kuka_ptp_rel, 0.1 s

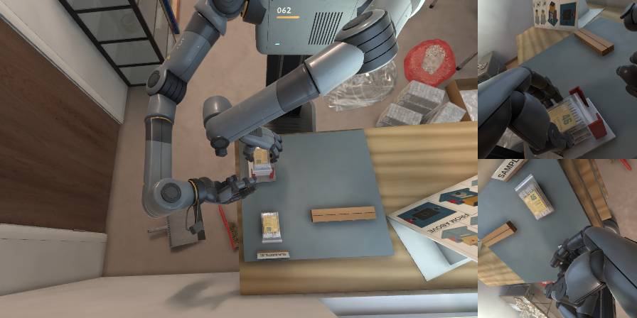R joints 48 47 -32 62 -68 104 -97, 554 -133 161, -45 89 -2, 3 -1 -100, 26, tips 17 26 124, 25 68 124, 6 68 125, -13 40 67. L joints 116 1 -109 63 -67 99 -8, 450 -107 77, 19 5 -98, 10 -99 -3, 48, tips 17 -14 123, 26 -78 125, 6 -78 124, -17 -98 121. Torso joints 560. Base. Camera 713 -107 786, -34 -9 -94, -8 99 -7

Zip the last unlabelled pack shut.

R: GRIP(26.0)
L: PTP_REL {A1 0.01, A2 0.04, A3 0.00, A4 0.06, A5 0.00, A6 -0.02, A7 0.02}
L: GRIP(35.7)
L: SET_thumb({thumb_x -1.9, thumb_y 13.2, thumb_z 2.7})
L: SET_index({index_x 1.1, index_y -7.7, index_z 1.4})
L: SET_middle({middle_x 0.0, middle_y -5.3, middle_z 1.1})
